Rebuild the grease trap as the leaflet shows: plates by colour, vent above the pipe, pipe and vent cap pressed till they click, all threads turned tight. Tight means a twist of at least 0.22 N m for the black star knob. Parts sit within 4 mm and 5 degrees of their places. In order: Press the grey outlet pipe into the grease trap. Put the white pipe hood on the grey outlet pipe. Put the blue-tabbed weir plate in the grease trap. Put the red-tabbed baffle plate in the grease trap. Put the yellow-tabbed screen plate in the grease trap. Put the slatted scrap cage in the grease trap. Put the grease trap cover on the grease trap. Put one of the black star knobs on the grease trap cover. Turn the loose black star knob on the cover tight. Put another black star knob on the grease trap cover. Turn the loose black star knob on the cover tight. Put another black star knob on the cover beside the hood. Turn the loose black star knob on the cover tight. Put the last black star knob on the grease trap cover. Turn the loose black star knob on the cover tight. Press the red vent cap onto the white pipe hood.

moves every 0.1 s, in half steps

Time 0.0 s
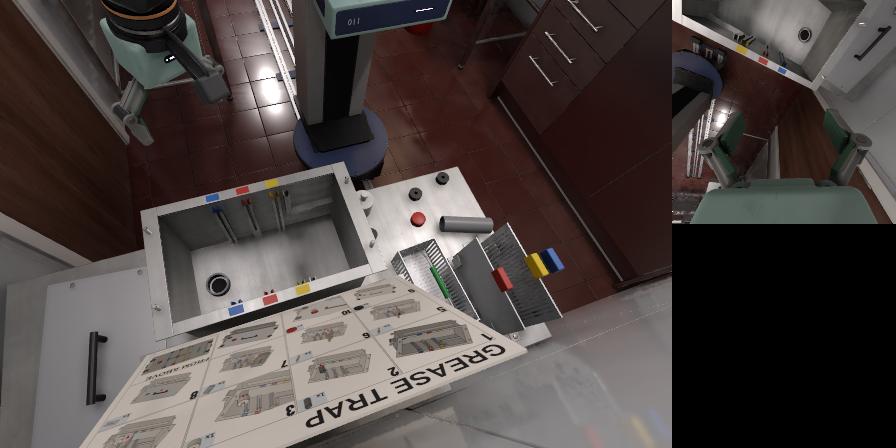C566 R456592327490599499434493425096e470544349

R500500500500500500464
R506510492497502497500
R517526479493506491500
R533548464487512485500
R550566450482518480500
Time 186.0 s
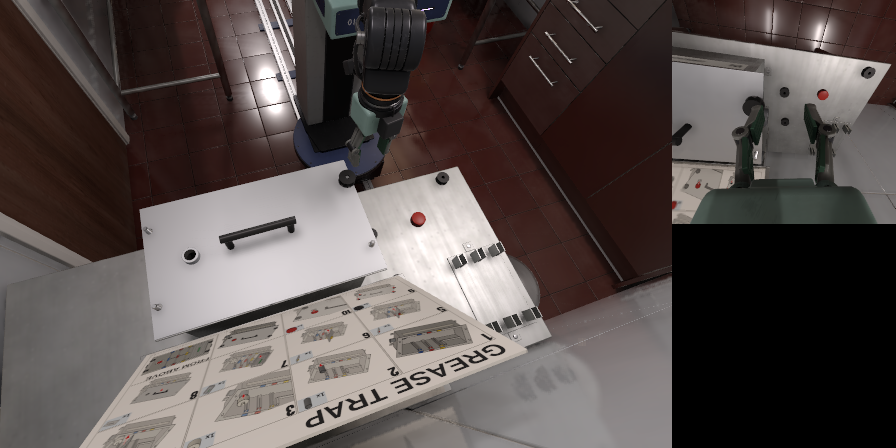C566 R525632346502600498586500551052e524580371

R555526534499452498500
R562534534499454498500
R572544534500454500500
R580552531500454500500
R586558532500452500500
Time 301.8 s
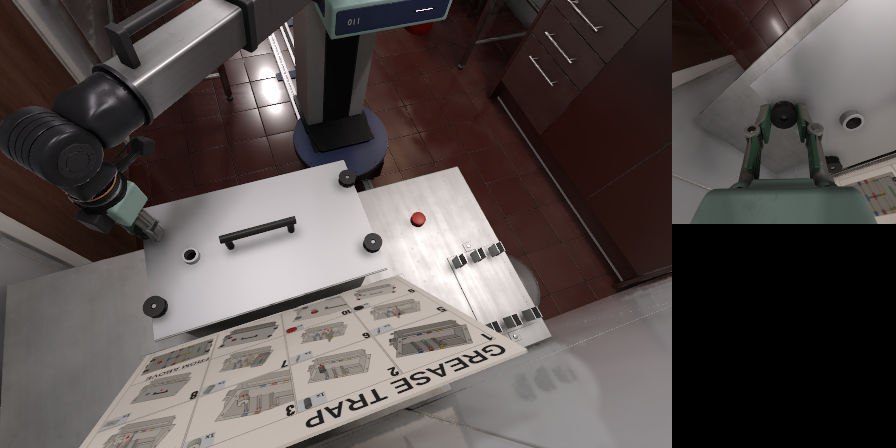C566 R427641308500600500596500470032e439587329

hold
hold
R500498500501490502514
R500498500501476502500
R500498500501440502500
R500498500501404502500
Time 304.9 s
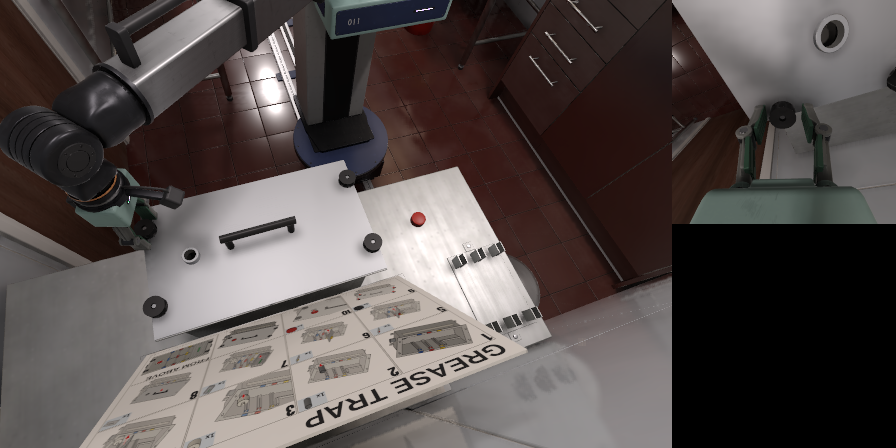C566 R427641308499600500512500401046e439586329

R500500500500374500500
R500500500500414500500
R500502500500466500460
R500502500500534500460
R500502500500586500460
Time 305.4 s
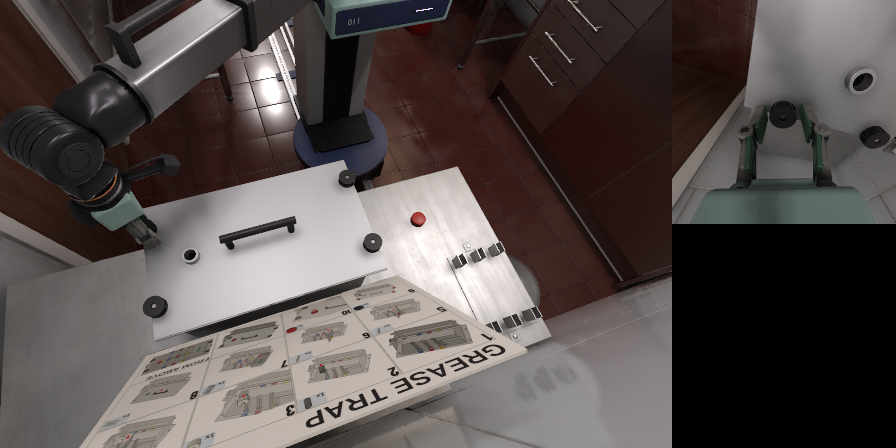C566 R427641307499600500558500419036e439587329

R500500500500620500464
R501500498500632500500
R501500498498636501500
R501500498498636501500
R501500498498636501500
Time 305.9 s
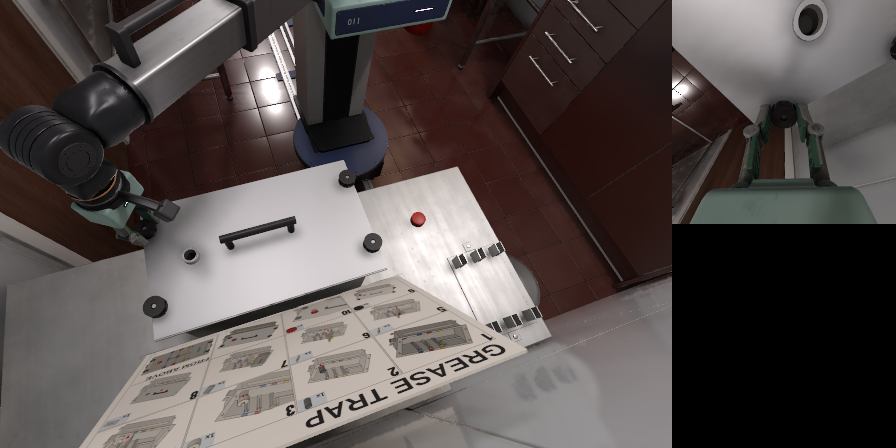C566 R426641308499600500478500402032e439587329

R501500496498636501500
R501500496498636501500
R501500496498636501500
R501500496499636502500
R500500494499636502500
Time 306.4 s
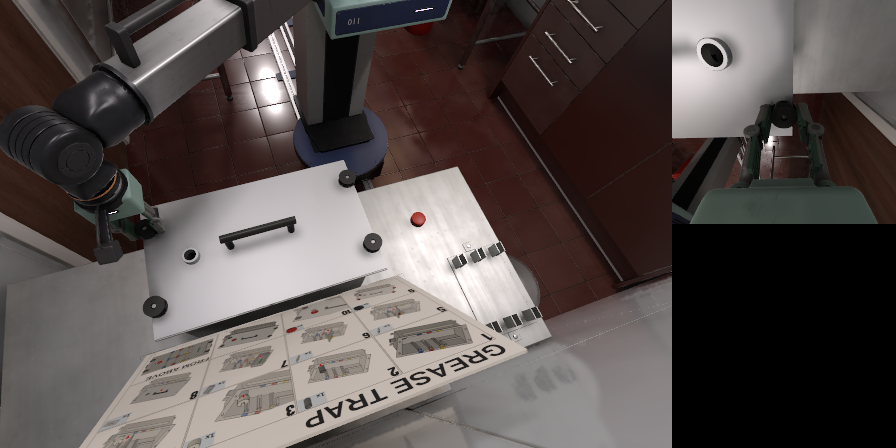C566 R427641308500600501403500477032e439587329

R500500494499636502500
R498500494497636503500
R498498494497636503500
R498498494499636502500
R498498494499638502500
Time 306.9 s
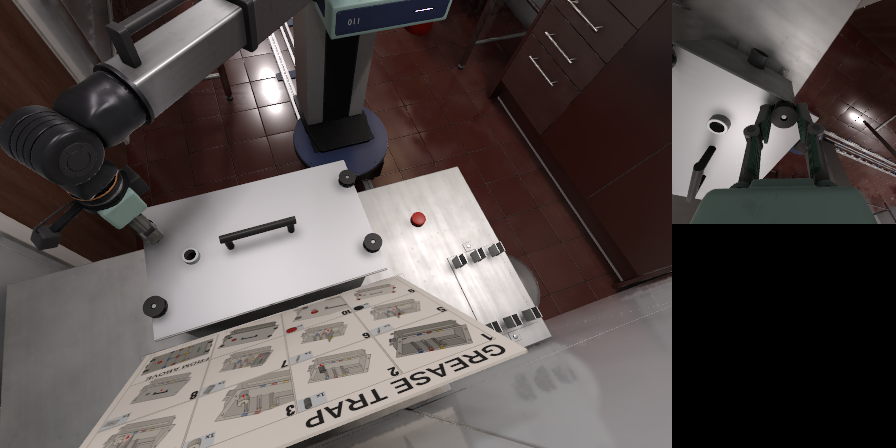C566 R427641308500600501430500571032e439587330

R496498495499638502500
R496498495499636502500
R497498497499636502500
R497498497499636502500
R497498497499636502500
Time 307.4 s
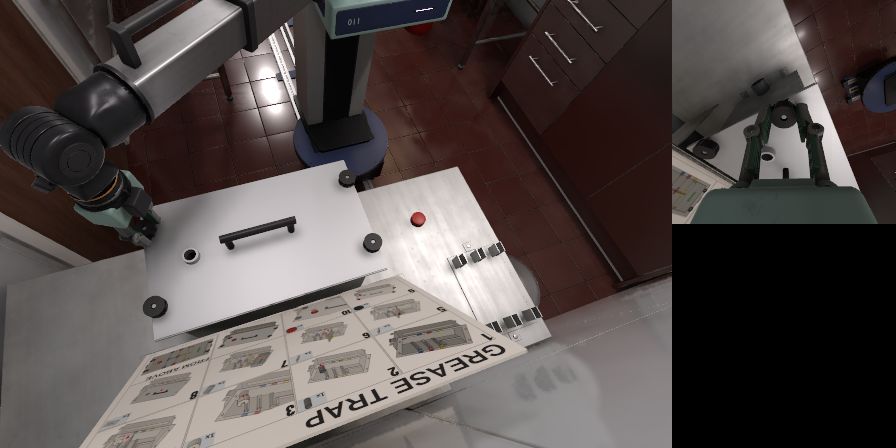C566 R427641308500600500524500597032e439587329

R497498497499636502500
R498498499499636502500
R498498499499636502500
R498498499499636502500
R498498499499636502500
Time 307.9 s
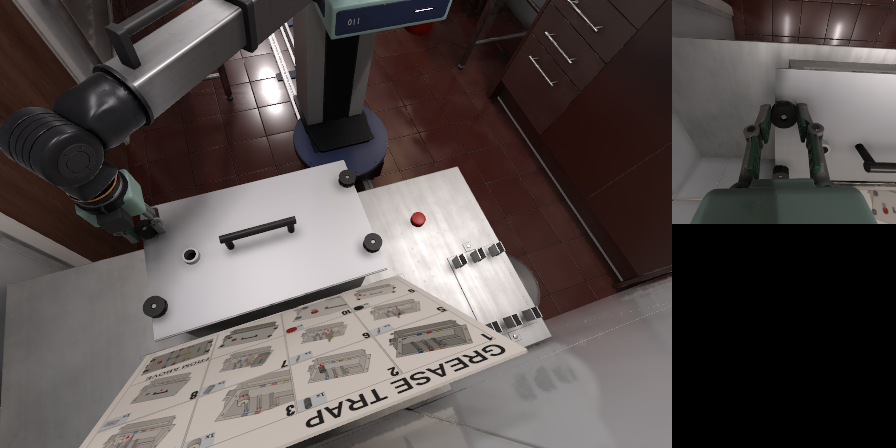C566 R427642308500600500595500530032e439587329

R498498501499630502500
R498498501501592502500
hold
R500498500
R500498500501504502500
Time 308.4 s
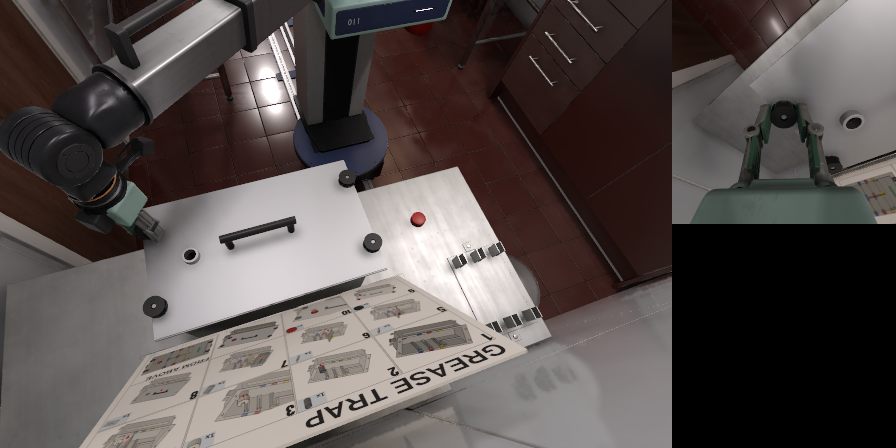C566 R427642308500600500596500471032e439587329

hold
hold
R500498500501490502514
R500498500501476502500
R500498500501440502500
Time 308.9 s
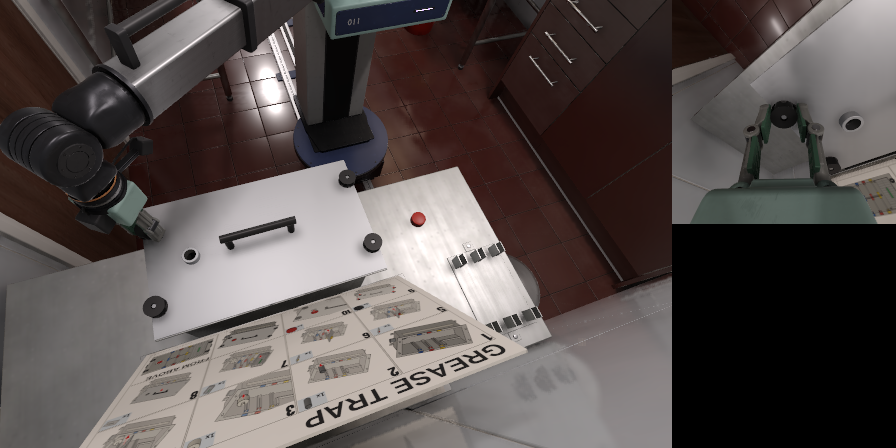C566 R427642308500600500596500473033e439587329

R500496500501404502500
R500500500500378500500
R500500500500370500500
R500500500502366499500
R500500500502366499500
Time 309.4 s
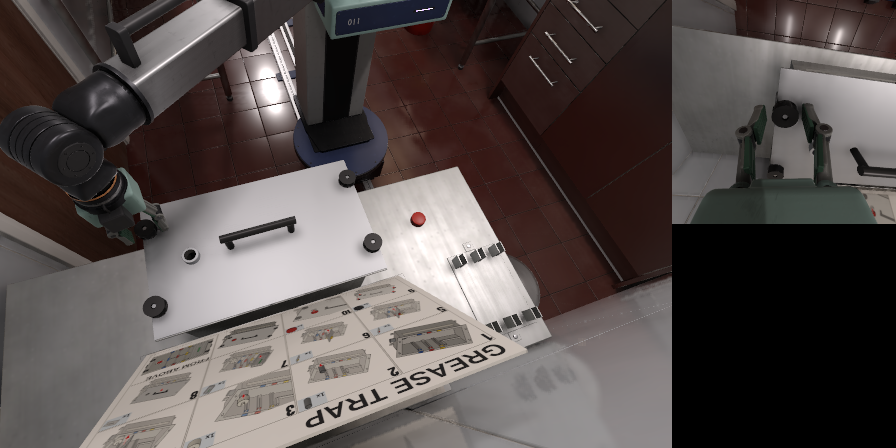C566 R426641308499600500583501556046e439587329

R500500500502366499500
R500500500500366500500
R500500500500366500500
R500500500500366500500
R500500500502366499500
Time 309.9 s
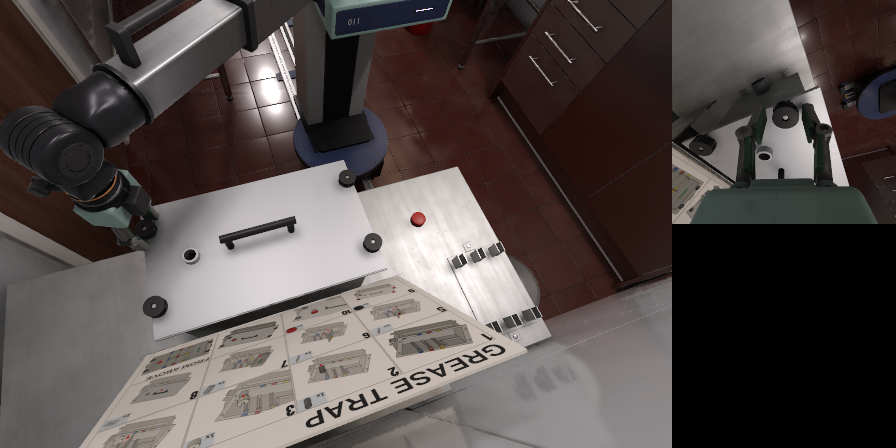C566 R426641307499600500497500600046e439587329

R500500500502366499500
R500500500502366499500
R500500500500366500500
R500500500500366500500
R500500500500366500500
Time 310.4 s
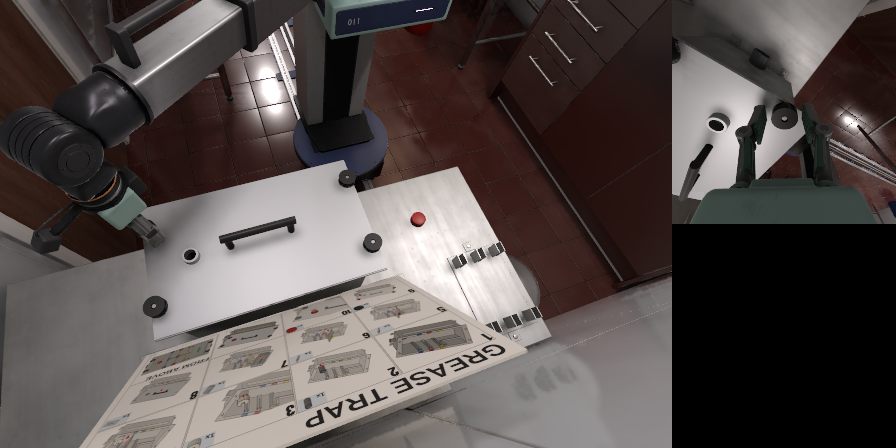C566 R427641307499600500419500559046e439587329

R500500500500366500500
R500500500502366499500
R500500500502366501500
R500500500502366501500
R500500500500366500500
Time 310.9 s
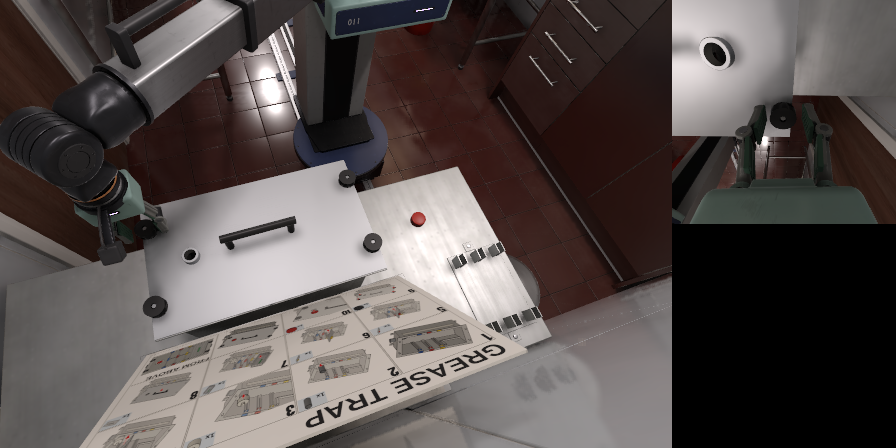C566 R427641307499600500412499453046e439587329

R500500500500366500500
R500500500500366500500
R500500500502366499500
R500500500502366499500
R500500500502366499500
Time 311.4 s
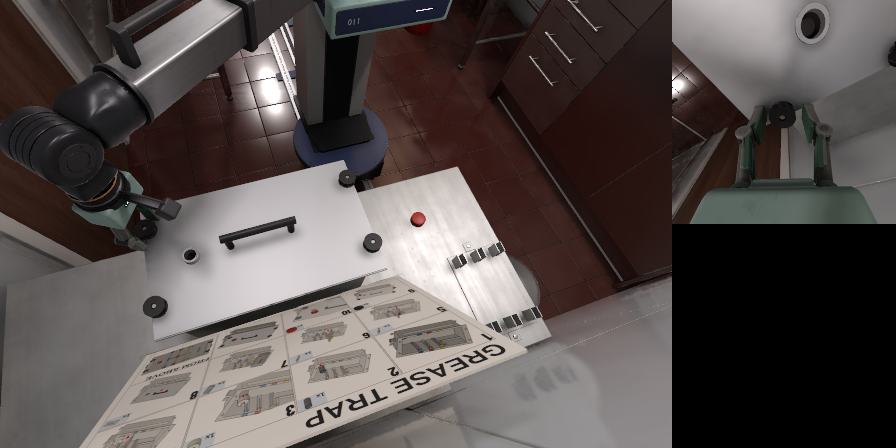C566 R427641307499600500482500402046e439586329

R500500500500366500500
R500500500500374500500
R500502500500414500500
R500502500500466500460
R500502500500534500460
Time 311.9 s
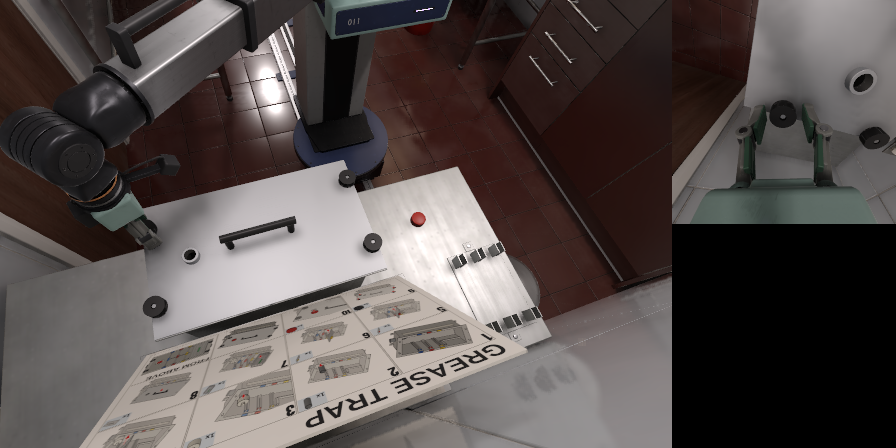C566 R427641307499600500563501423046e439587329

R500500500500586500460
R502500499498620501466
R502500499498632501500
R501500498498634501500
R501500498498636501500
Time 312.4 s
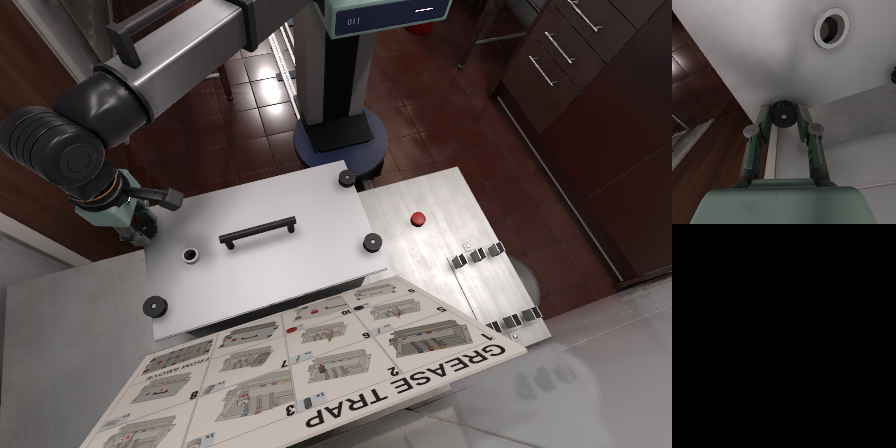C566 R426641308499600501489501401032e439587329

R501500498498636501500
R501500496498636501500
R501500496496636501500
R500500494496636501500
R500500494496636501500
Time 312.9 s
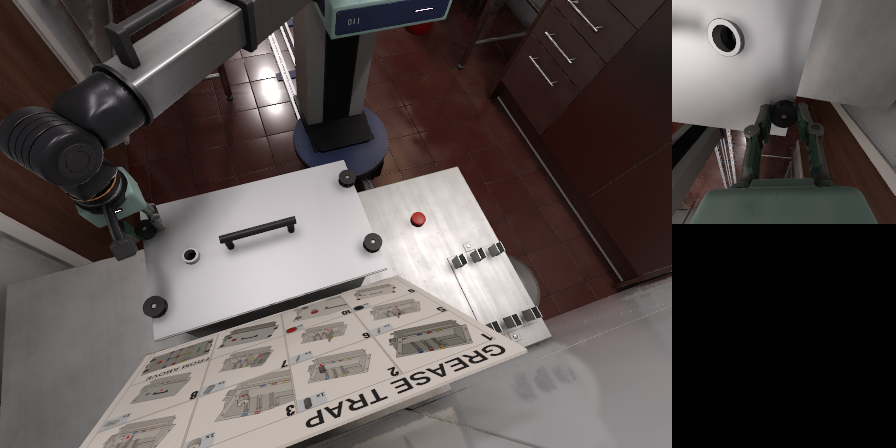C566 R426641308500600501414500448032e439587329

R500500494497636503500
R500500494497636503500
R500500494497636503500
R498500492497636503500
R498500492497636505500
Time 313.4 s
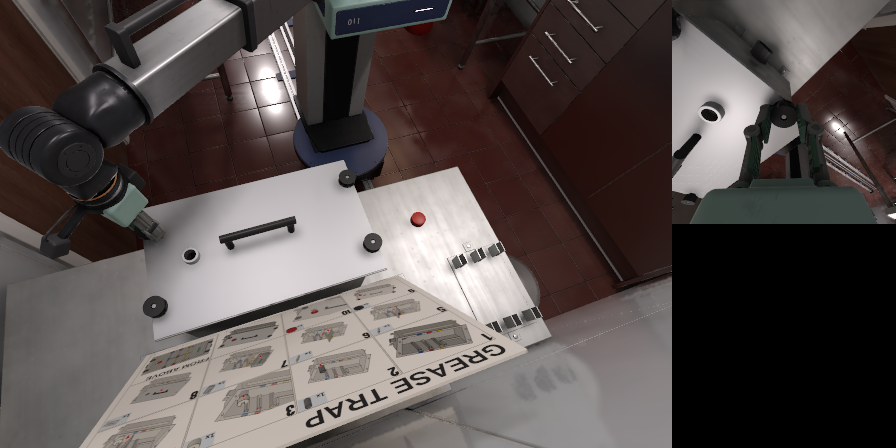C566 R427642308501600501416500554032e439587330

R498498492499636504500
R496498495499634504500
R496498495499634502500
R496498495499636502500
R496498495499636502500
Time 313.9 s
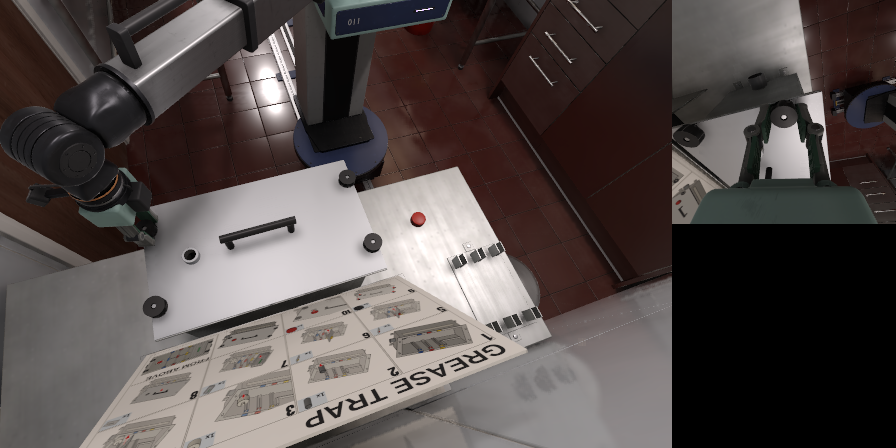C566 R427642308500600500501500600032e439587330

R497498497499636502500
R495498497499636502500
R495498497499636502500
R496498499499636502500
R498498499501628502500
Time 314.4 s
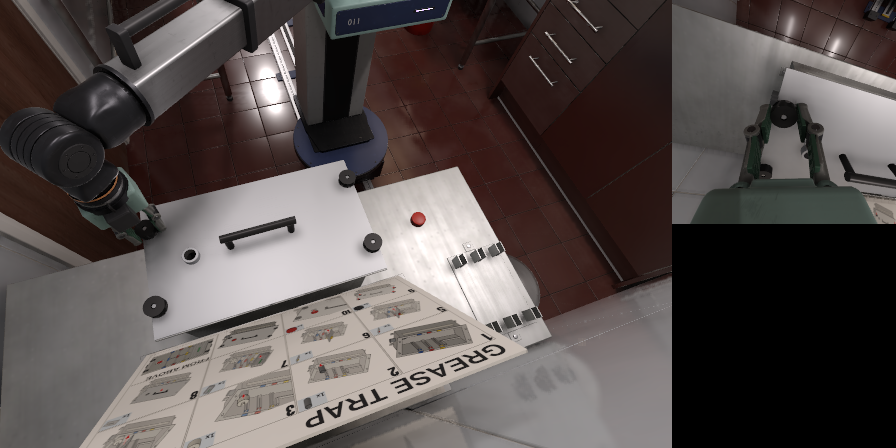C566 R427642308500600500586500552032e439587329

R498498499501592502500
hold
hold
R498498501
hold
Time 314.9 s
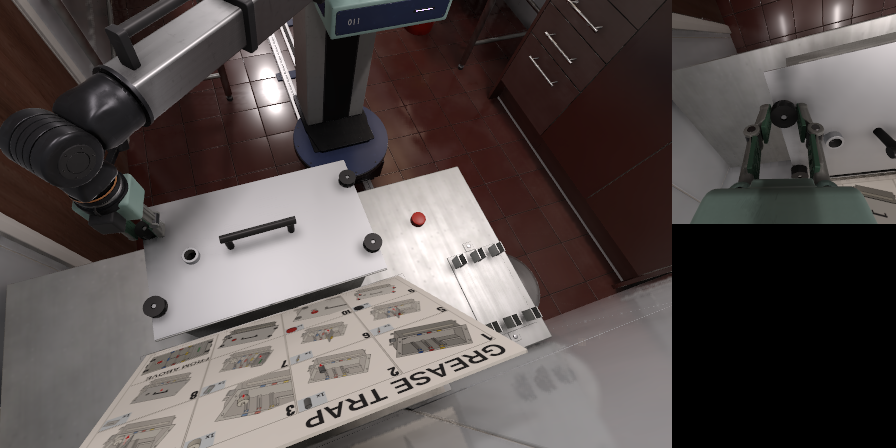C566 R427642307500600500599500515032e439587329

R498498501499506502500
R498498501499526502500
R498498501499546502500
R498498501501542502500
R498498501501526502500
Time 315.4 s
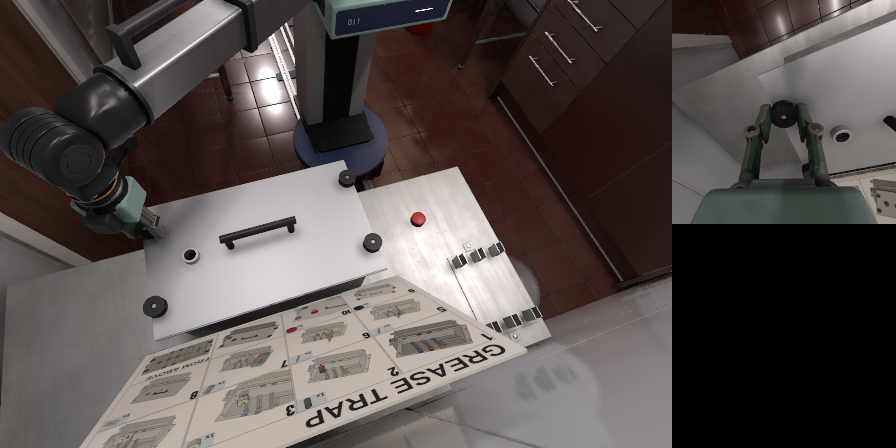C566 R427642307500600500600500497032e439587329

hold
hold
hold
R500498500498504501520
hold
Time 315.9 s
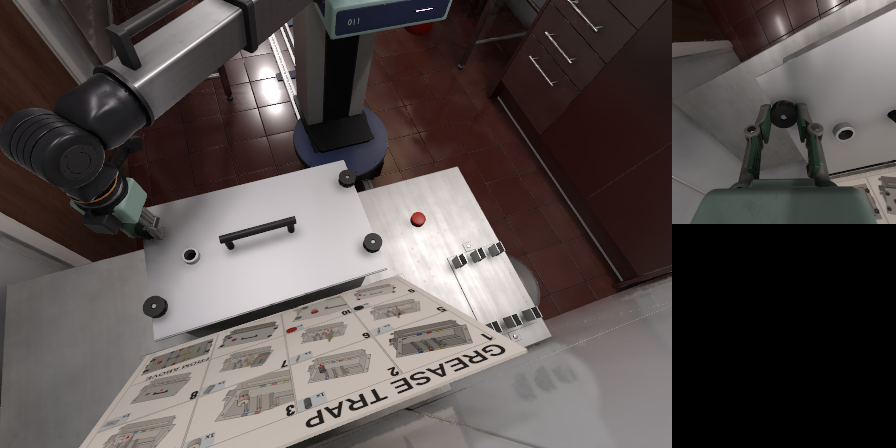C566 R427642307500600500600500492034e439587329

hold
hold
R500496500
R500476500
R505456505
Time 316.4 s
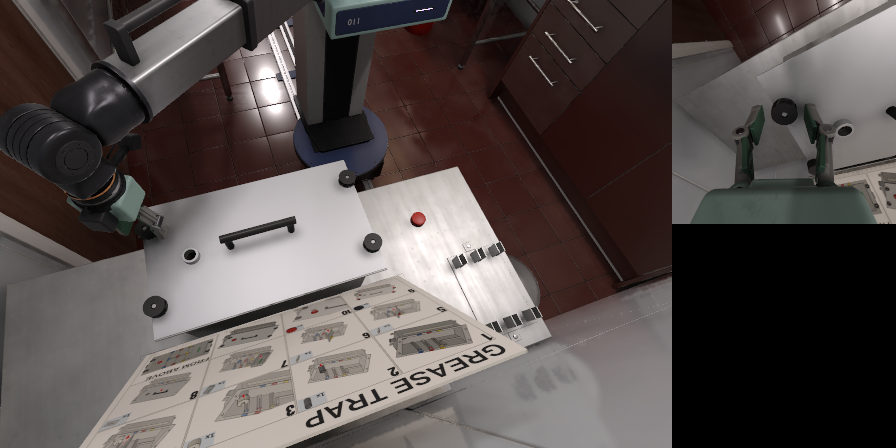C566 R426639307499600500600501491052e439586329

R532448516490500501500
R563454532477500500500
R595476548467500501500
R612496558461498501504
R622506557459496501500
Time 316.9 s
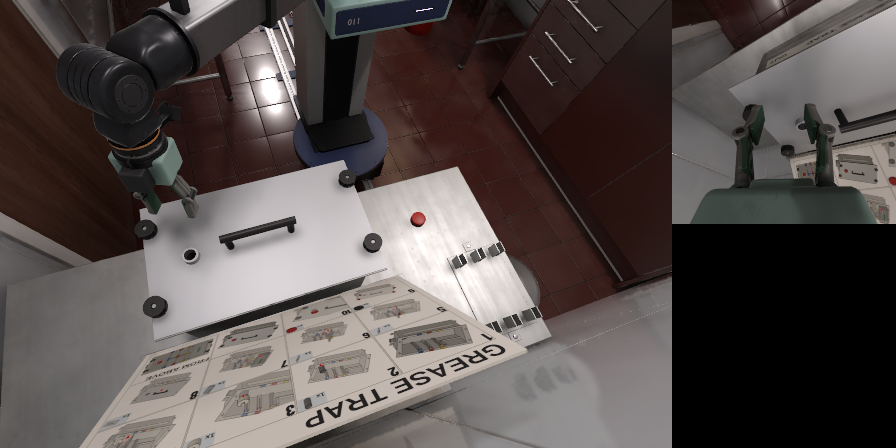C566 R443633316499598480600499492053e452580346

R627504553459492503500
R630496546464486504500
R631490538471478506500
R633482529476470509500
R635476520480466510500
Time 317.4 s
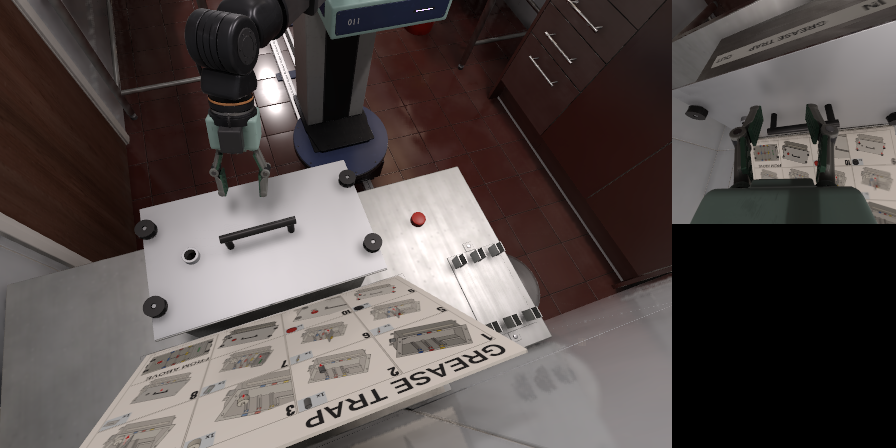C566 R472631325499590457600504506056e479584371

R635472516482462509500
R635470514484460509500
R635474514484458509500
R637482515483458507500
R638500517482460503500
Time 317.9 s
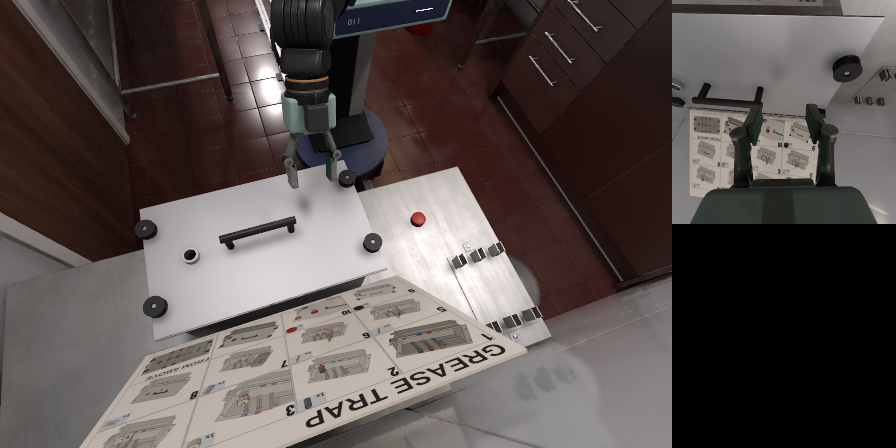C566 R501626328508584447593513535056e501582381

R634516518483460499500
R631536521483462492500
R625552523485466490500
R617570525488470487500
R610582527489472484500
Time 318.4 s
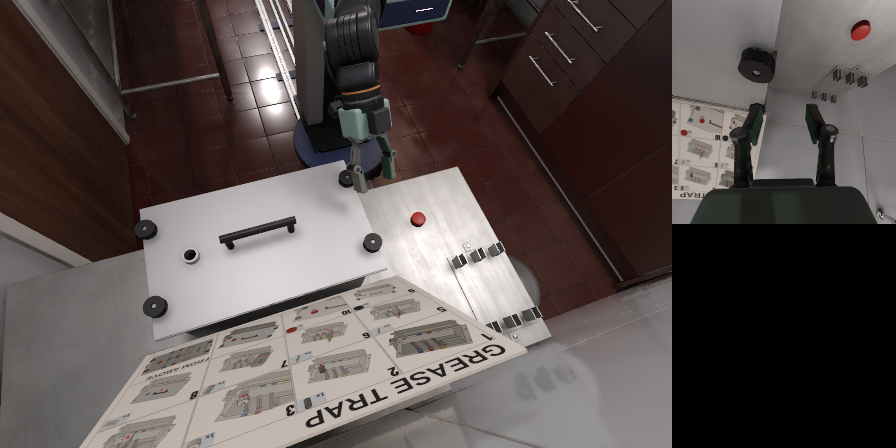C566 R527634332525578442583514555056e516593390

R599594528491474484500
R591600528493476481500
R585606528496480480500
R580610527498482480500
R578612526499482482500
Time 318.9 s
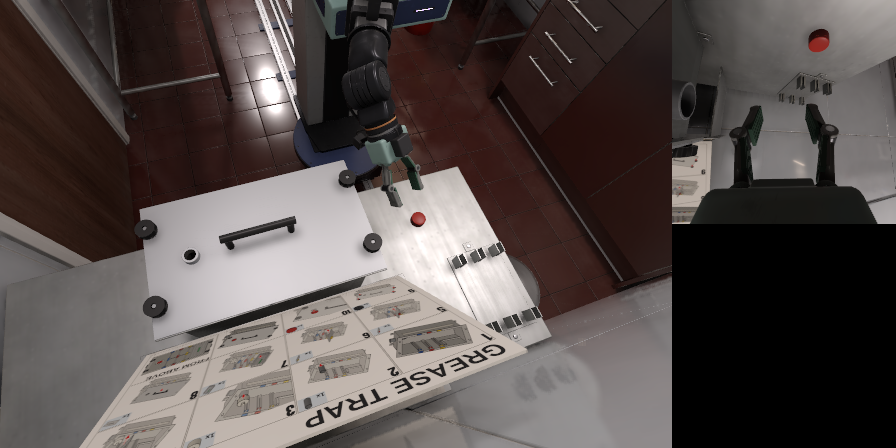C566 R547656338544570444573507567056e523613395

R572606525499482484500
R560588522498486486500
R545566519499490488500
R528542511
R514522506501496496500
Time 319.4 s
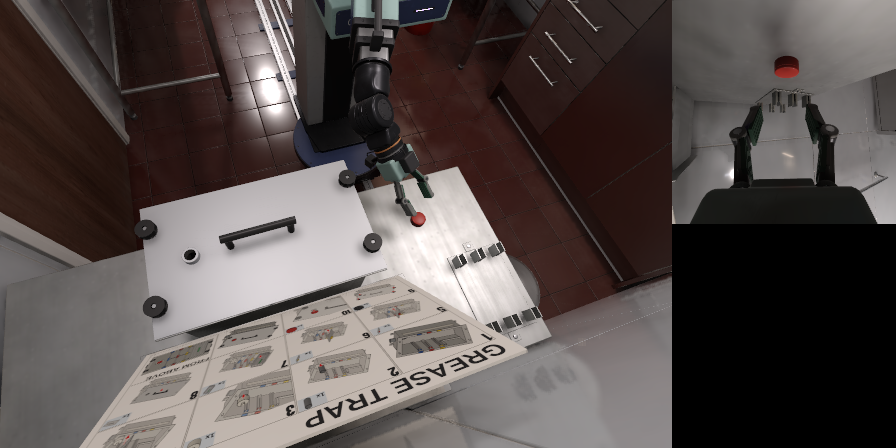C566 R560674343557564448567501574056e528630396

hold
R502502501
hold
hold
R503520497
R507538496
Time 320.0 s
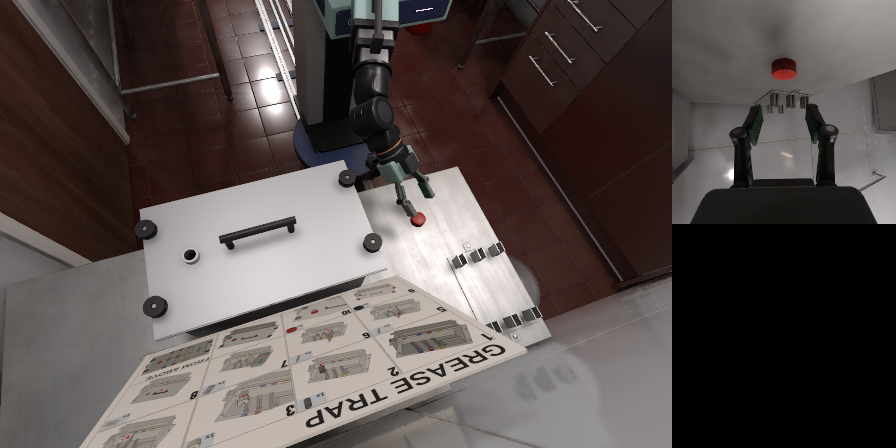C566 R560675343558564449566500575056e528632396

R510554493501498502500
R512556492
R512552490
R510544491
R507532494
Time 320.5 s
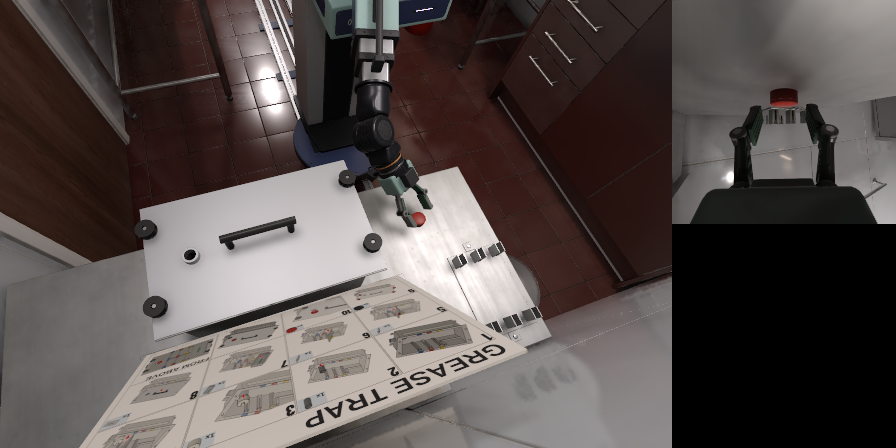C566 R563687341558564449566500575056e530641393

R503518497
R502508499
hold
hold
R500502500500500500460
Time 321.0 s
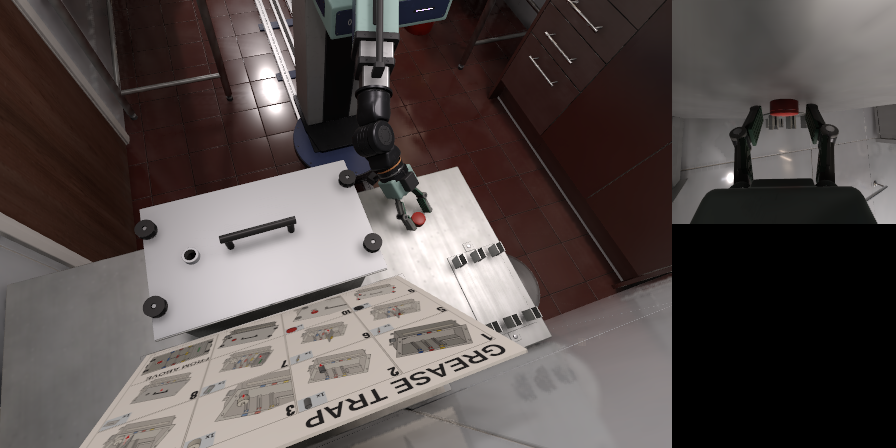C566 R563689341557564449566500575056e530643393

R500500500500500500460
R500500500500500500460
R500500500500500500460
hold
hold
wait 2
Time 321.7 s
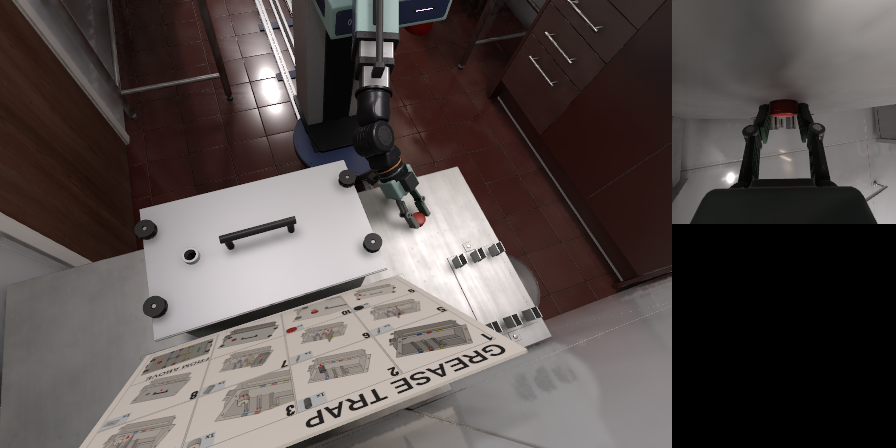C566 R563689341557564449566500575034e530643393

R500476500
R498450499
R488420495499504498500
R474402491498506494500
R455390481497510490500
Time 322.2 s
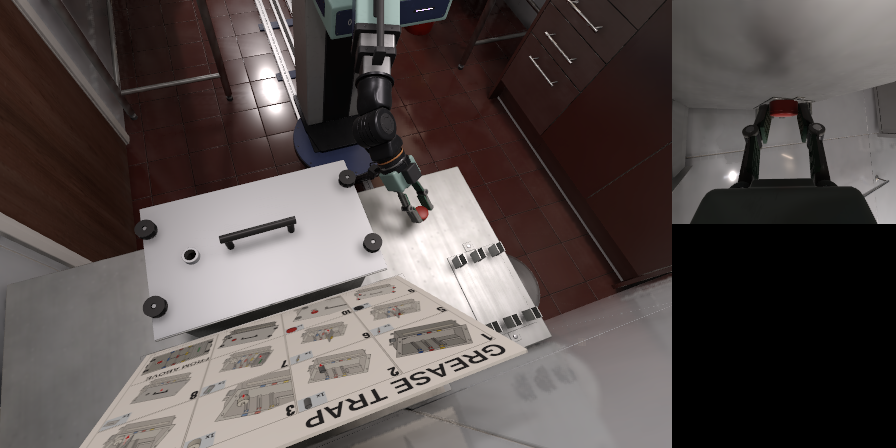C566 R562678340557564449567500574034e529634393

R441386475495514489500
R431384470494516487500
R427386469494516487500
R422386468494516487500
R420390467494516487500
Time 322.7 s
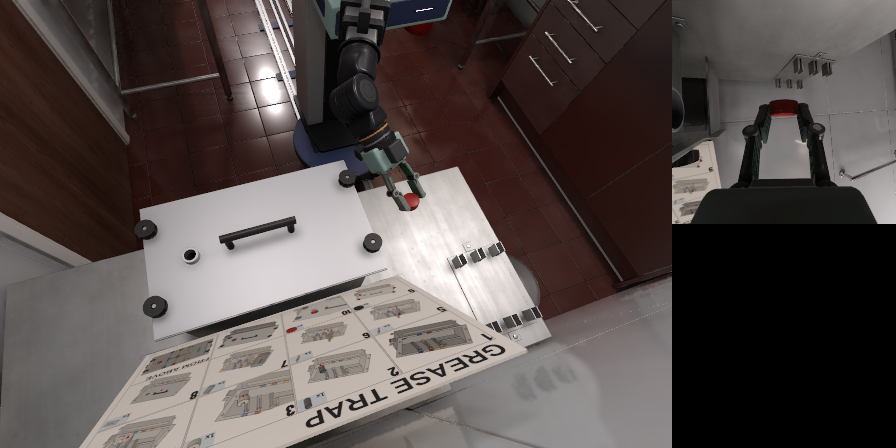C566 R547653334556557441574496567034e518617392

R413396464495516489500
R406404462495516491500
R395416459498516494500
R389426459501514496500
R382438457504512499500
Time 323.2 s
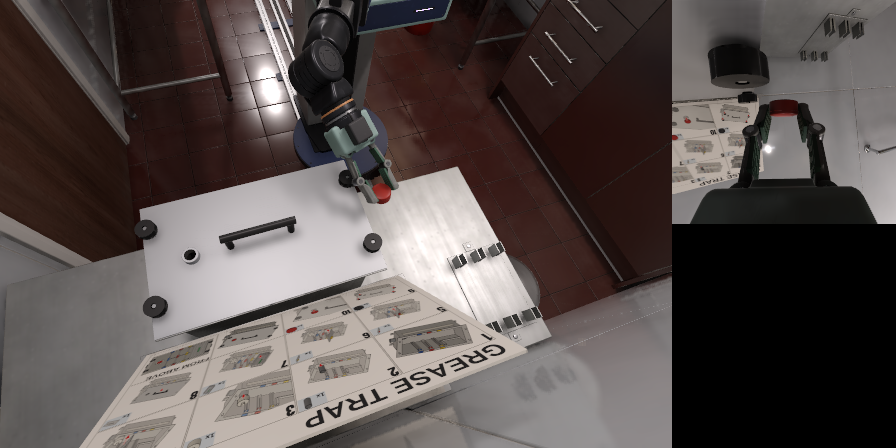C566 R526632326553553434581492558034e503603388

R377450456507510502500
R375464454509508504500
R371474455510506506500
R369484456512506507500
R369488456513506509500
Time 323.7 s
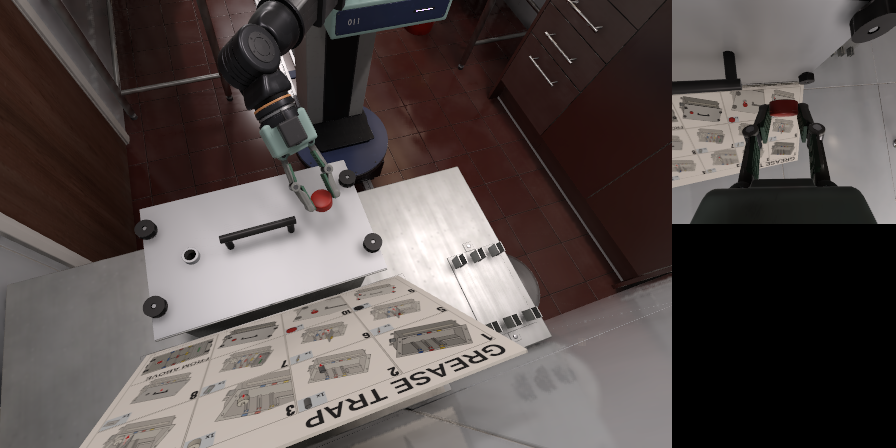C566 R499624316547559434584491553034e482593377

R369492456515506508500
R369494456515506508500
R367496455514508504500
R369500454511510501500
R369510454507516496500
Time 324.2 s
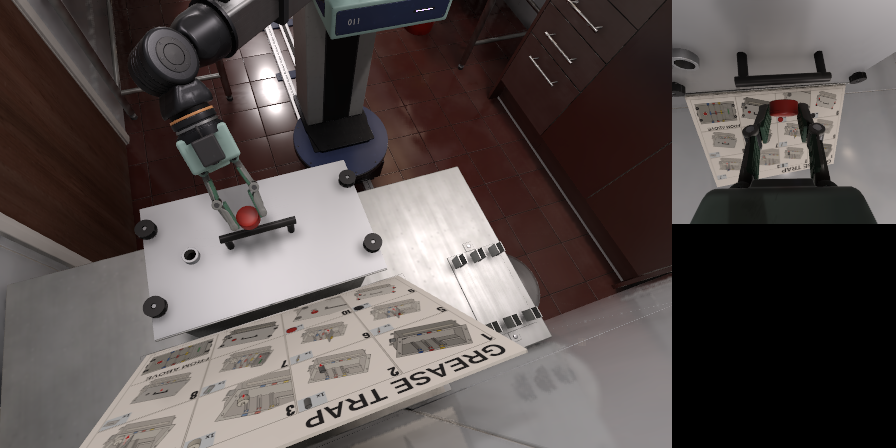C566 R473623307542567438587490548034e459588363

R374520452504520491500
R384530456499524488500
R400538462496524487500
R432546473495518491500
R463546486496510495500
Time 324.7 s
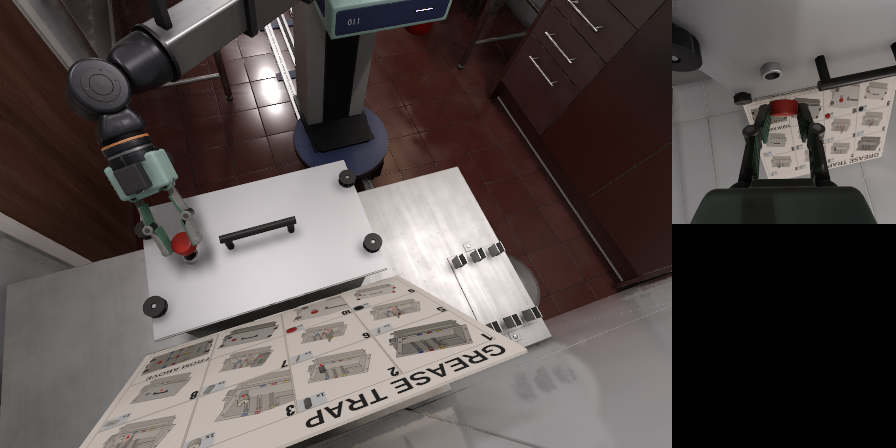C566 R446630297537564433592482533034e439595357

R486536494
R496522499500502500500
hold
R500504500
hold
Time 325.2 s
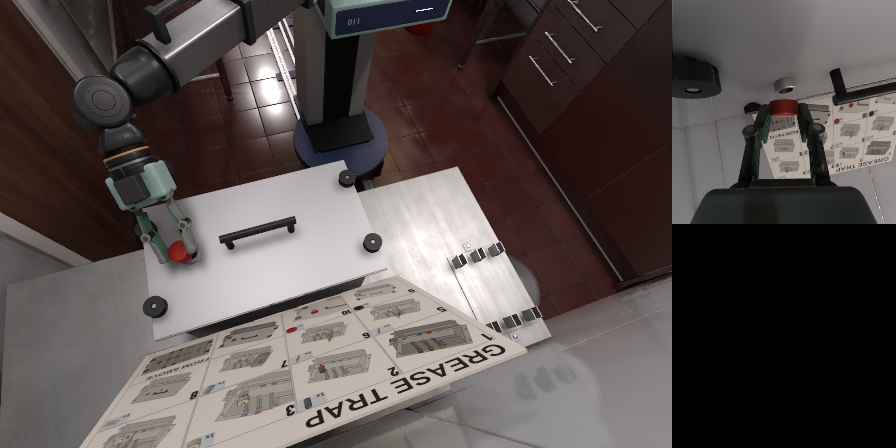C566 R445635297536563431593481532034e438599356

hold
R500508500
R499514502
R499518502
R501514502
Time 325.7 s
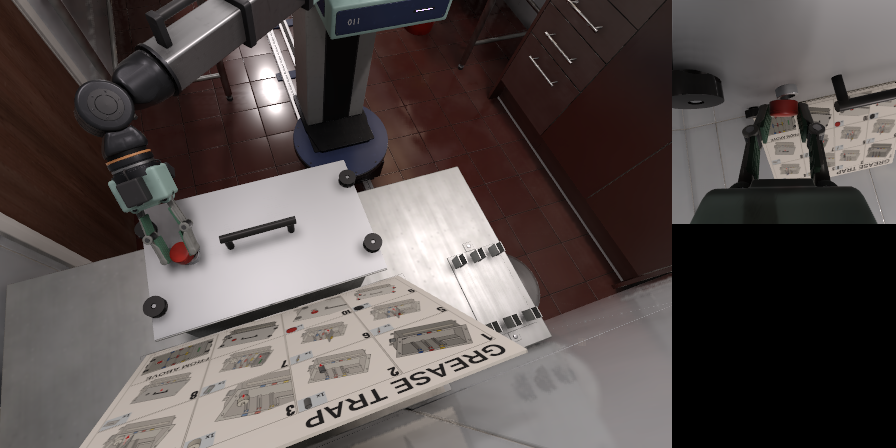C566 R444637297536563432593481532034e438601357

R502510501
R504506501
R509504502
R511502503499500502500
R511502503498500507500
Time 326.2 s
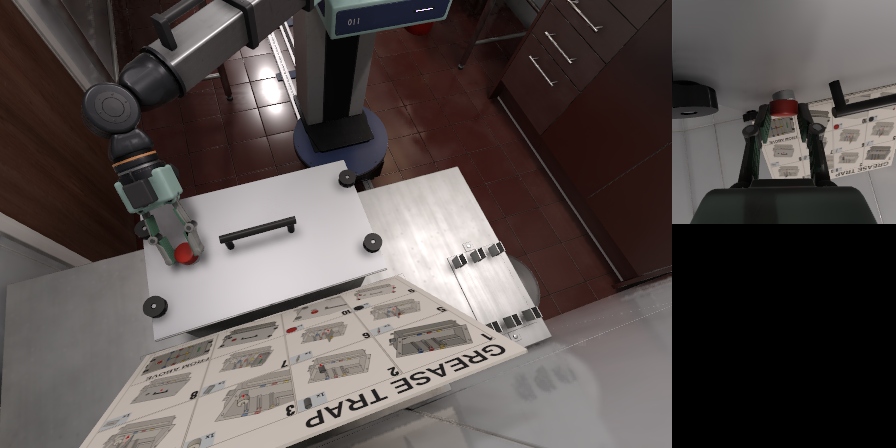C566 R446638297536563431593482532034e439602357

R509502504497500511500
R507502502496500514500
R507504502494500516500
R505504503494500516500
R504506501496500516500
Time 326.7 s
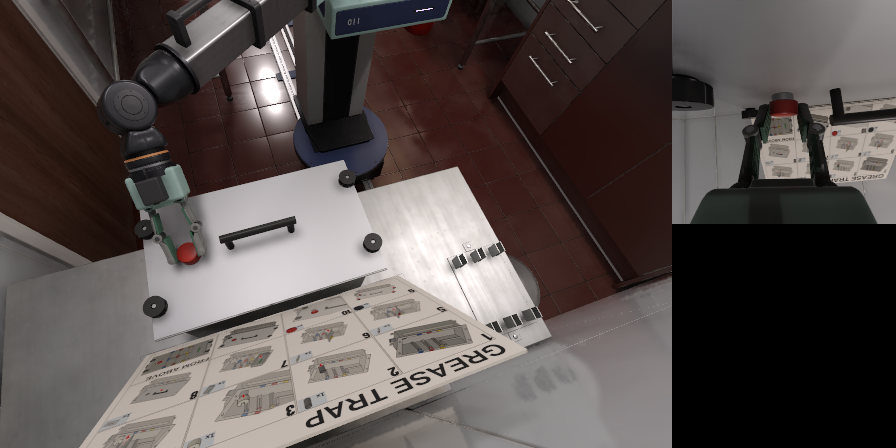C566 R447639298528564428595494532034e444602359

R502506501498500513500
R500506500496500509500
hold
R498504501499500502500
hold
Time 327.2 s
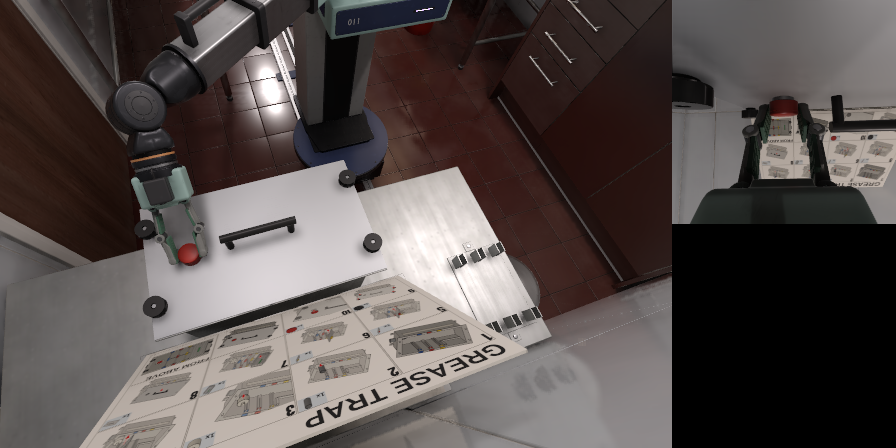C566 R447640298524564427595500532034e446603360

hold
R500500500
hold
R500508500
R500516500
R500520500
R500522500
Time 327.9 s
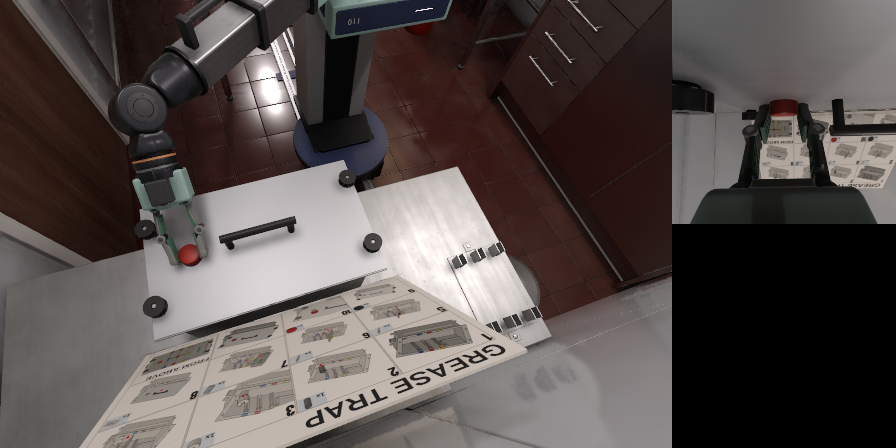C566 R447641298524564427595500532034e446605360

R500522500
hold
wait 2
R500514500
R500506500
R500498500
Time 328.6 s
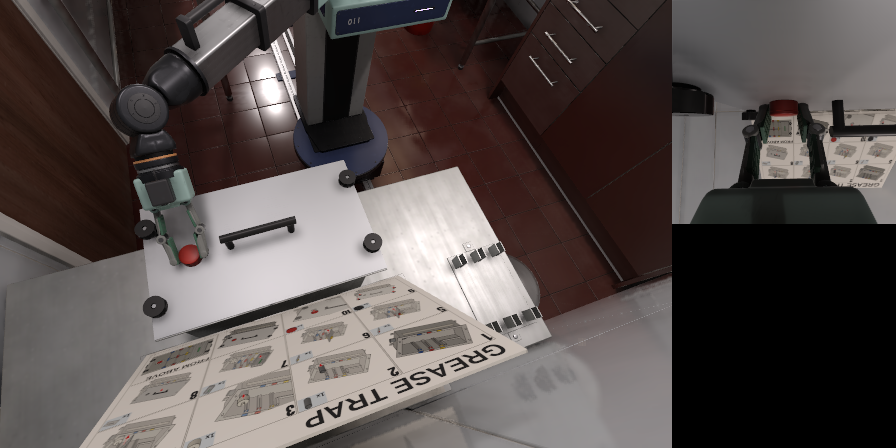C566 R447641298524563426595501532034e447605360

R500492500
R500490500
hold
hold
R498494501
R498498501500500500522
